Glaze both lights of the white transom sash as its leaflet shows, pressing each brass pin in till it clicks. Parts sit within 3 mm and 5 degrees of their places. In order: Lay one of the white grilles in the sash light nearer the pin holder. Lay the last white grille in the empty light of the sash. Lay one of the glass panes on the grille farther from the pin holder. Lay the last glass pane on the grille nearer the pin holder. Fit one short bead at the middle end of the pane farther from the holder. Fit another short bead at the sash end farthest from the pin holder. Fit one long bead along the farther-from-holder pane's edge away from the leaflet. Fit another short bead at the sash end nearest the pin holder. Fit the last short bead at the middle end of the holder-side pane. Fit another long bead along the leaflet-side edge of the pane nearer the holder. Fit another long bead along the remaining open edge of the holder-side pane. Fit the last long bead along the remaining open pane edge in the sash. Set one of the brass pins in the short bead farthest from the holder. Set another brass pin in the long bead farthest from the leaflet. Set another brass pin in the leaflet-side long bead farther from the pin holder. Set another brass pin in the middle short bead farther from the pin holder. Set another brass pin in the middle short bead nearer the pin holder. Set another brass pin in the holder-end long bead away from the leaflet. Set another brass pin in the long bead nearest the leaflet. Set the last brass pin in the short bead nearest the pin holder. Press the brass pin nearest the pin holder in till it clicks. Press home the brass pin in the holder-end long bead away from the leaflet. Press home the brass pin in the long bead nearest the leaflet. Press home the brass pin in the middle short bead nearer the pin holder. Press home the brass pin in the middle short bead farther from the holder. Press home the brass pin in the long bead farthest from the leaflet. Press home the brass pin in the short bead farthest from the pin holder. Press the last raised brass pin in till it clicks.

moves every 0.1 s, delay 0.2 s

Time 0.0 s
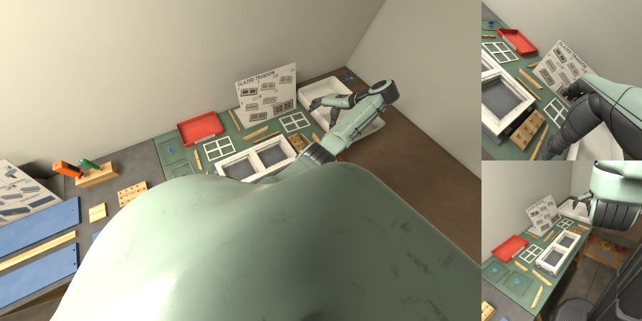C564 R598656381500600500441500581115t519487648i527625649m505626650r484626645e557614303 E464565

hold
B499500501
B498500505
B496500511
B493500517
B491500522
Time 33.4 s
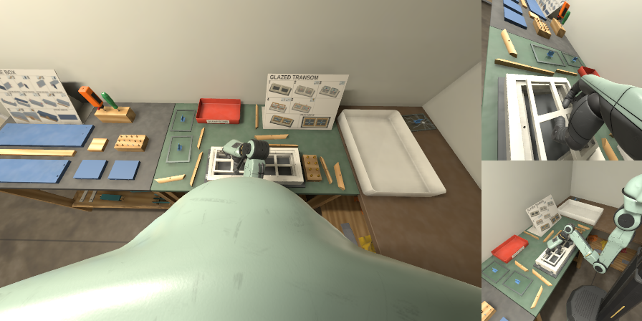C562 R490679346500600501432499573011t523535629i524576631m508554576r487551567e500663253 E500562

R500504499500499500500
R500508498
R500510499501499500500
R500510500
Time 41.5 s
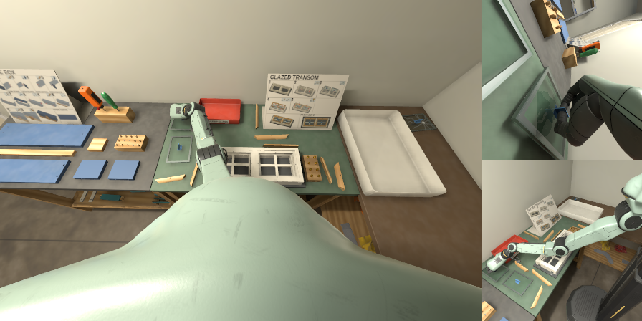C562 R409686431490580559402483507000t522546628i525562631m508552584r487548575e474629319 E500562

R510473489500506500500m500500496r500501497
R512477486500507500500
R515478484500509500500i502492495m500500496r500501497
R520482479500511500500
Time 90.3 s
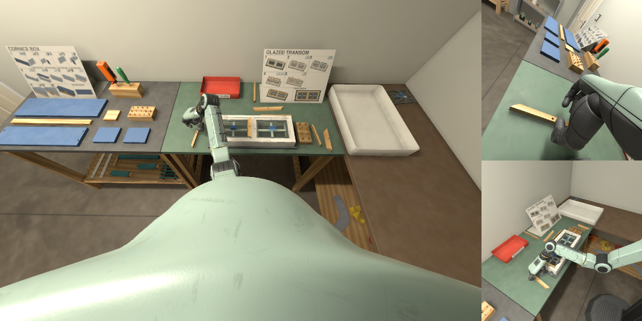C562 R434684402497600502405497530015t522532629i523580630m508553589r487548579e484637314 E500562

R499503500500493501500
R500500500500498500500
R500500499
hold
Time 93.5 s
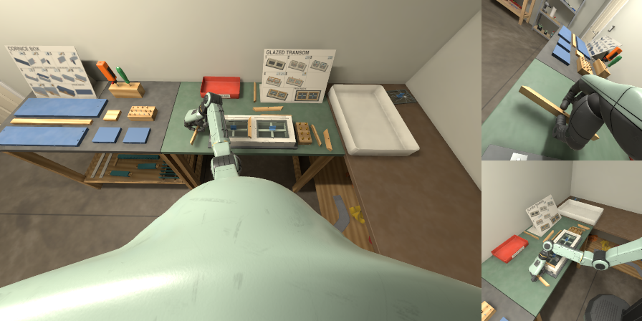C562 R437685401497600501404497528005t522538628i525570631m508554576r487551568e486638313 E500562

R532482490500522500500
R536484488499525500500
R541486487499529500500
R544490487499531500500
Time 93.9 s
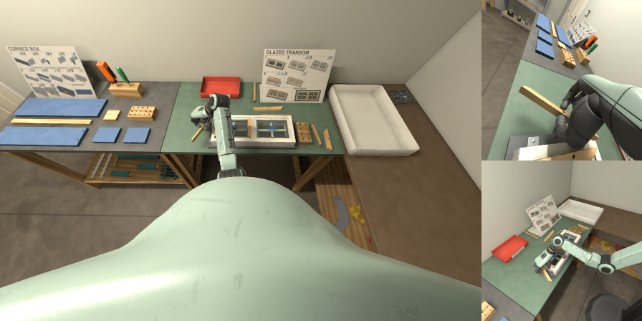C562 R453675396496600503421495562005t522538628i525570631m508554576r487552568e492647302 E500562

R545493487500532500500
R544496486500532500500
R544499486500532499500
R543502487500530499500
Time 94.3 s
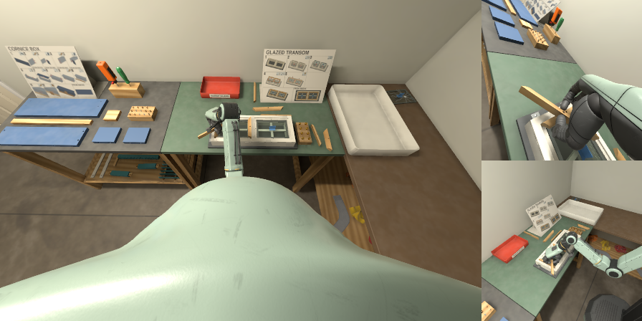C562 R470672391496600504454495589005t522538628i525570631m508554576r487552568e496655287 E500562

R540505488500528499500
R532508490500523499500
R522511494500516499500
R513510497500509499500
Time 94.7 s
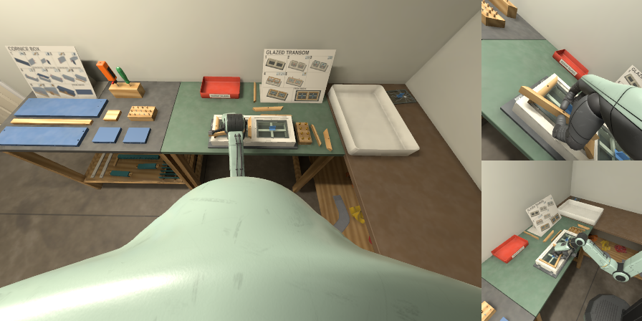C562 R488675385498600506496494600005t522538628i525570631m508554576r487552568e498659277 E500562

hold
hold
hold
R500500500
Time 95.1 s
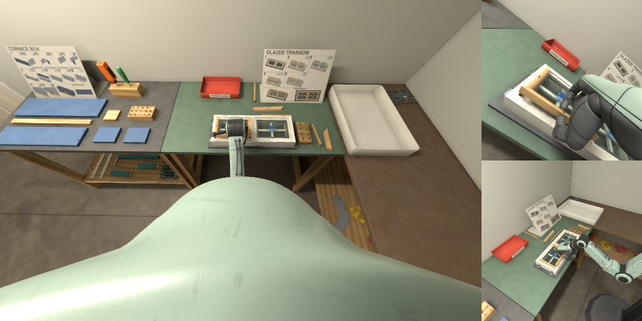C562 R490677385499600506501494600005t522538628i525570631m508554576r487552568e498660274 E500562

R500501500500501499500
R501503500502504498500
R501507500503504497500
R501510499
R501509501501501499500
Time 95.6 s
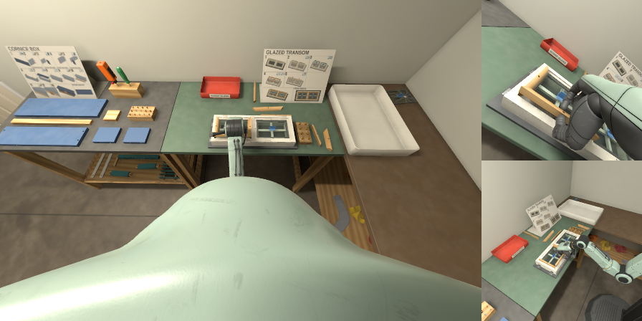C562 R490678385502600507504493600005t522538628i525570631m508554576r487552568e497660272 E500562

R501506504
R500504504
R500503502
R499503500500499500500
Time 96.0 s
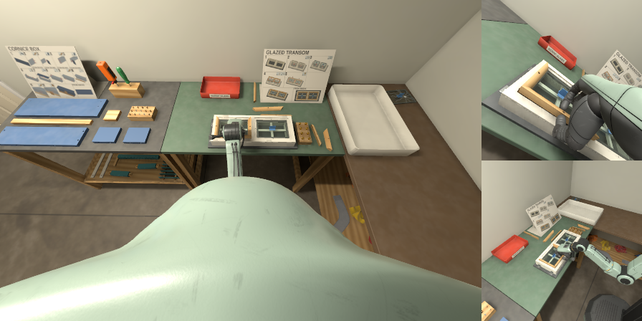C562 R491681386503600509506491599005t522538628i525570631m508554576r487552568e497660272 E500562

R497502500500498500500
R497501501500498501500
R499501501500499502500
R500502500500500502500t500502500i500497499
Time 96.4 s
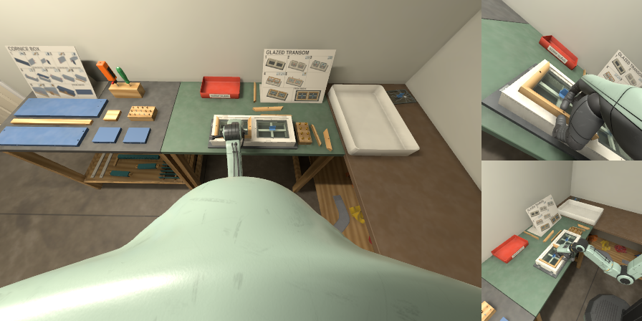C562 R490682386503600509504491600005t522538628i525570631m508554576r487552568e497660272 E500562

Rt501500500i500501500
Rt500499500
Ri500501500
Rt500498500i500502500
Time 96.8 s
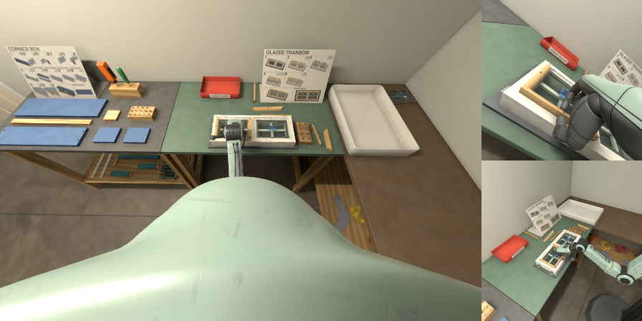C562 R490683386501600509504491600005t522538628i525571631m508554576r487552568e498660271 E500562

Rt500497500
Rt500493501i499505500m500500501r500500501
Ri499506500m500499506r500498505
Rt501494501m500500507r500497508
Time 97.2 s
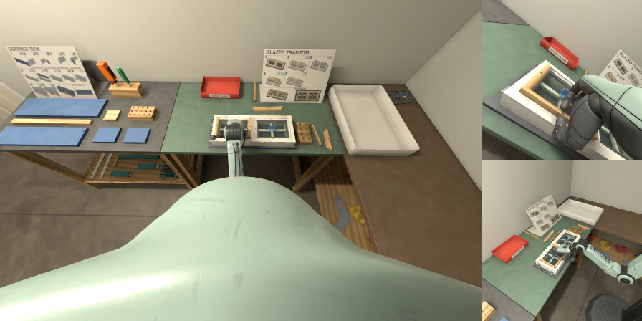C562 R490683386501600509504491600011t522534628i524575631m508554576r487552568e498660271 E500562

Rm500500507r500497508
R500500498m500500507r500499506
R500500495t500499501m500499506r500500504
R500500493
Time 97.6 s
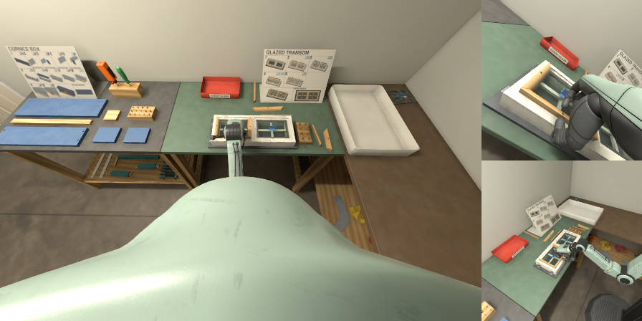C562 R490683386501600509504491600016t523531628i524578631m508553585r487549577e498660271 E500562

R500500493t500500501m500500502
R500500495
R500500499t500501500
R500500502
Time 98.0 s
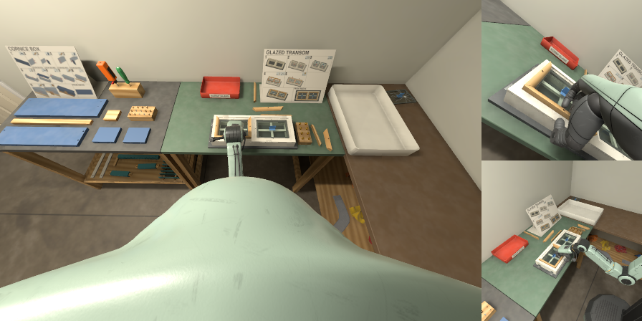C562 R490682383501600509504491600016t523531629i524579631m508553589r487549579e498661269 E500562

Rt500502499i500499499
hold
Rt500503499
Rt499503499
R500495501t499498500i499505500
R500487501t499493500i498510500
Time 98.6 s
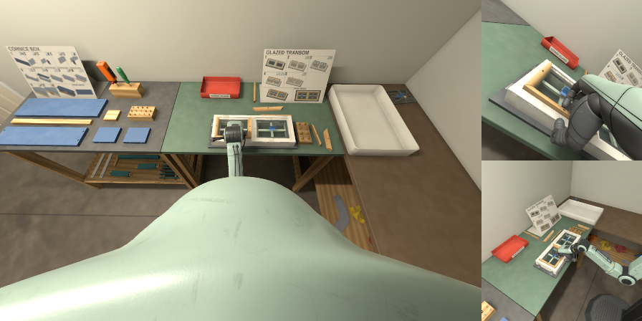C562 R490682383501600509504491600016t523531630i523579630m508553589r487549579e498661269 E500562

R506484501t499489502i498512500
R516487500500499499500t496489509i498510506
R530492500501499498500t496491511i498505508
R547496501502499497500t498496506i498504508
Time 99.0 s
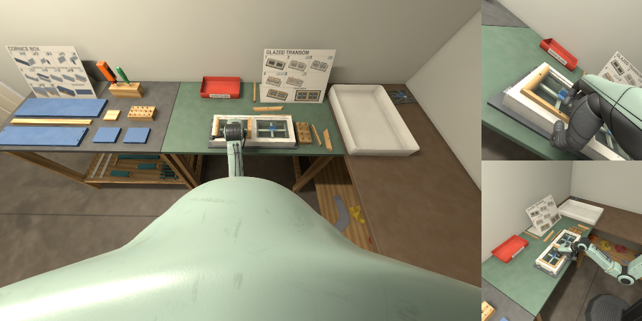C562 R492677384501600509503491600029t521523631i522589631m508553589r487549579e498660271 E500562

R558497501503499497500t499499501i499502504
R563498500503499497500
R564499500503499496500t500499500
R564500500503499495500t502499500
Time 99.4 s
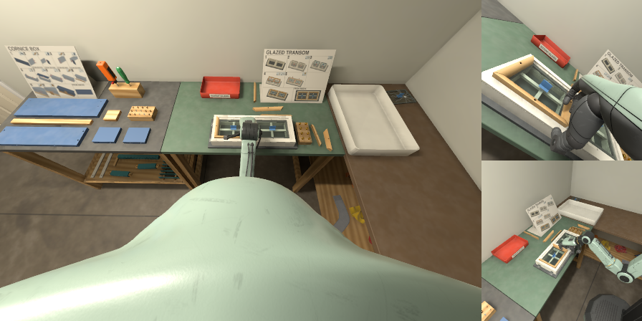C562 R513675384505599512501488599038t518517639i520595640m508553589r487549579e504660271 E500562

R564501500503499495500
R564501501503499496500t501500500
R565501501503499496500
R564502500503499496500
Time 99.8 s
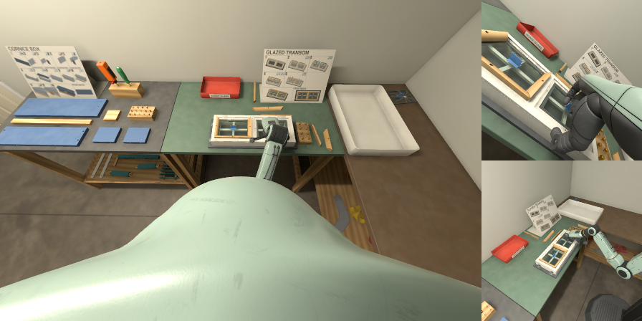C562 R545676384511598517498483598039t520516639i520595640m508553589r487549579e511659273 E500562

R564502500503499495500
R564502500503499495500
R564503500503499496500
R564503500504499496500
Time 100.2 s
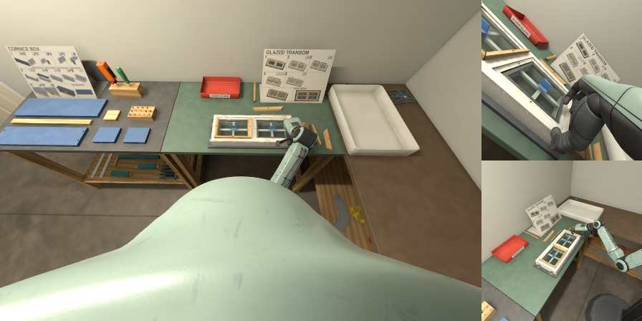C562 R570676384515596521494479598038t520516639i520595640m508553589r487549579e522656278 E500562

R563504500504499496500
R560505500503499496500
R551506500502500496500
R537507500502500497500
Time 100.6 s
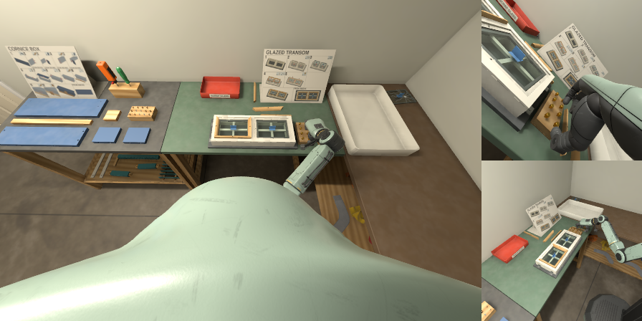C562 R602678384520594527491474596038t520516639i520595640m508553589r487549579e537649282 E500562

R520506500
R507502500
hold
R499500500
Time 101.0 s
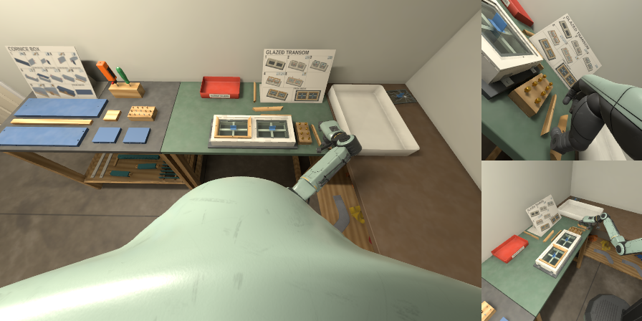C562 R613681384522593529490473596038t520516639i520595640m508553589r487549579e543646284 E500562

hold
hold
R500508500
R501516500501499499500
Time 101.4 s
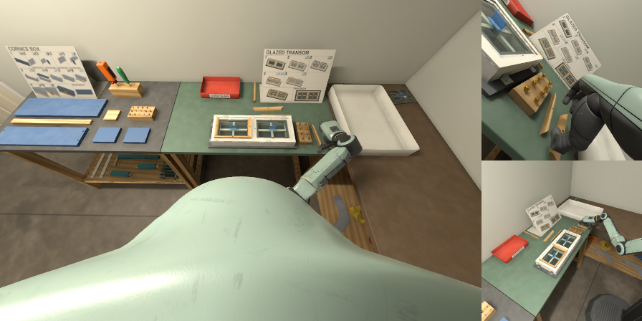C562 R613681384523593529490473596038t520516639i520595640m508553589r487549579e543646284 E500562

R501521500
R500520500500500500500
R500517499
R500511501
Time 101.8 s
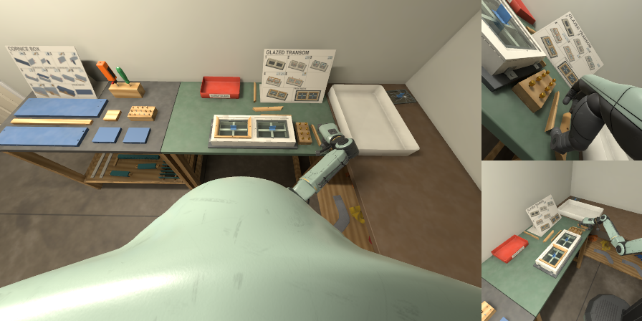C562 R613689384523593529489472596038t520516639i520595640m508553589r487549579e542646283 E500562

R500506506
R500501513
R499501517
R499500520
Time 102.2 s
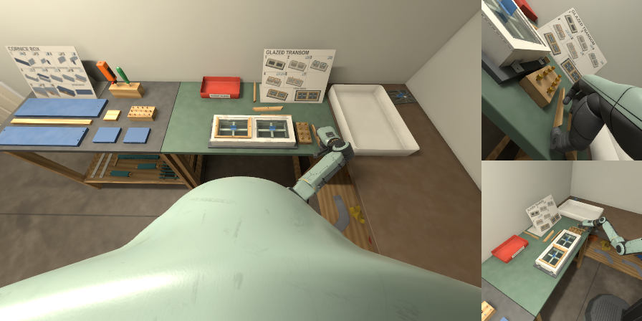C562 R614692386523593529489472596038t520517639i520595640m508553589r487549579e544645285 E500562

R499500519
R500500515
R500500508
R500500503
